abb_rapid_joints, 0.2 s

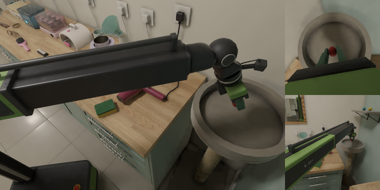R joints -5 371 -4 -62 8, 1058 68 1026, 47 -2 -88, -4 -100 0, 30. Torso joints 752. Camera 722 -274 1538, 0 64 -76, 99 -10 -8
MoveAbsJ [-4.7,371.0,-3.8,-62.3,7.8], vmax, fine, tool0;
g_MoveTo 29.7;
Set_torso [752.4];

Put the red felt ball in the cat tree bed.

MoveAbsJ [-4.7,373.5,-3.7,-62.8,7.7], vmax, fine, tool0;
g_MoveTo 28.5;
Set_torso [725.5];
